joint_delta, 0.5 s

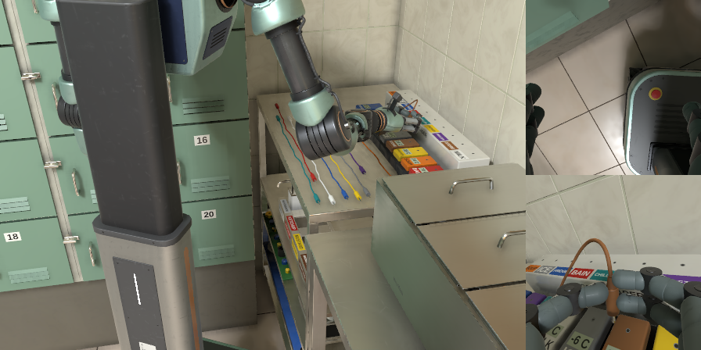R joints -13 25 88 111 30 24, 532 -509 1018, 84 -51 -18, -54 -82 -22, 4, tips 0 -13 130, 12 7 130, -12 10 131. L joints -6 2 32 -1 -18 91, 216 264 607, 15 3 -99, 0 -100 -3, 126, tips 0 75 145, 12 -74 147, -12 -74 147. Torso joints 907. Base. Camera -957 -615 1641, 81 31 -49, 34 -94 -3

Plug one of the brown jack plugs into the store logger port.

R671367271306691486496t500509494i500493496m500492495 L499500502500500500500 B500500500
